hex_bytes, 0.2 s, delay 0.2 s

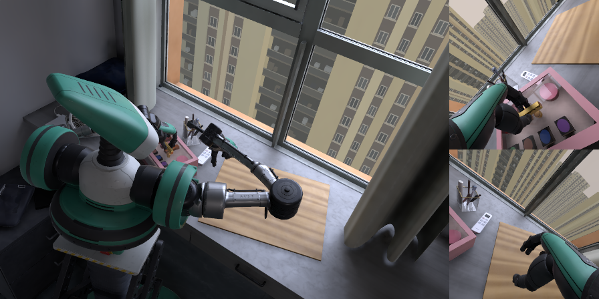R 110 1012 1058, -1 100 0, 64 0 77, 50, tips 15 14 125, 24 79 126, 7 79 125, -10 40 66, -21 39 60. L -105 1128 1232, 1 100 -1, -81 1 -58, 8, tips 16 -35 124, 24 -58 126, 5 -59 125, -10 -42 57, -21 -41 51. Base. Camera 2046, 8 67 74, 99 -13 0

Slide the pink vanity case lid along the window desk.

8008008008008008007C98008008008008008008008008008008008008008008006E77F27F78007F87C8FFF8008008008008008008008008008008008007FB7F37F5800800800
